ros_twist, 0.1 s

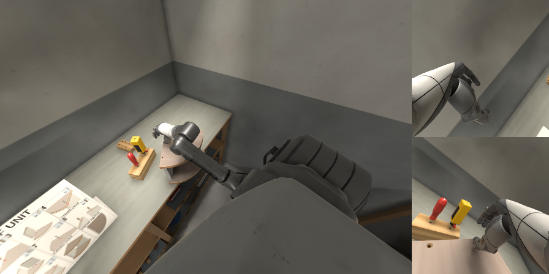R 625 -207 229, 40 11 -91, 88 25 41, 37, tips 15 30 132, 25 83 135, 6 83 135, -11 83 131. L 688 256 468, 42 13 -90, -91 9 -42, 42, tips 12 -11 131, 16 -91 132, 7 -47 80, -11 -44 71. Base. Head -43 49. Camera 104 -50 807, 49 -45 -75, -68 -74 0

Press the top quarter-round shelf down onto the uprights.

right_twist: {linear: {x: 0.000, y: 0.000, z: 0.000}, angular: {x: 0.00, y: 0.00, z: 0.00}}
right_gripper: {position: 0.074}
right_thumb: {thumb_x: -0.002, thumb_y: -0.016, thumb_z: -0.003}
right_index: {index_x: 0.000, index_y: 0.000, index_z: 0.000}
right_middle: {middle_x: 0.000, middle_y: 0.000, middle_z: 0.000}
right_ring: {ring_x: 0.000, ring_y: 0.000, ring_z: 0.000}
left_twist: {linear: {x: 0.000, y: 0.000, z: 0.000}, angular: {x: 0.00, y: 0.00, z: 0.00}}
left_gripper: {position: 0.042}
left_thumb: {thumb_x: 0.000, thumb_y: 0.000, thumb_z: 0.000}
left_index: {index_x: 0.000, index_y: 0.000, index_z: 0.000}
left_middle: {middle_x: 0.000, middle_y: 0.000, middle_z: 0.000}
left_ring: {ring_x: 0.000, ring_y: 0.000, ring_z: 0.000}
cmd_vel: {linear: {x: 0.000, y: 0.000}, angular: {z: 0.00}}
head: {pan: 0.00, tilt: 0.00}
